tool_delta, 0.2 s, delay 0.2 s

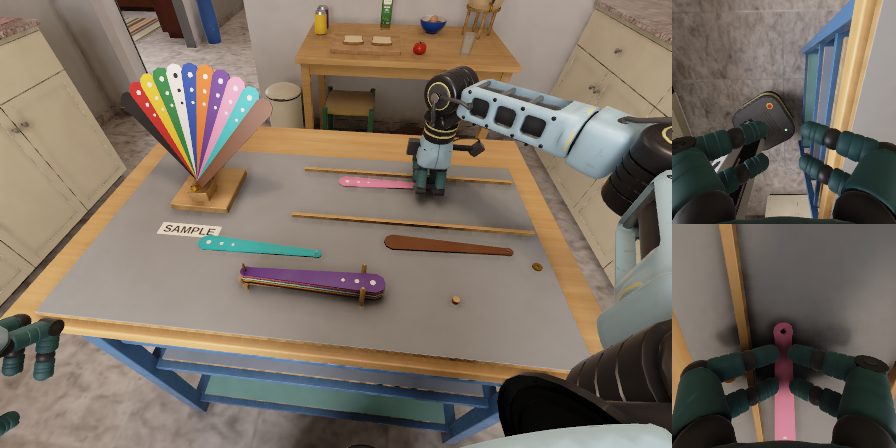R 194 451 515, 0 100 0, -11 0 -99, 6, tips 19 -11 109, 19 11 109, -19 13 109, -19 -13 109. L -339 371 84, 0 100 0, 13 0 99, 28, tips 19 22 109, 19 -22 109, -19 -22 109, -19 22 109. Head -24 48. Camera 459, 0 74 67, 100 0 0

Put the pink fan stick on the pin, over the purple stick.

R464535437500500453494t500505497i500494496m500493496r500507496 L500500500500500500501t500500500i500500500m500500500r500500500
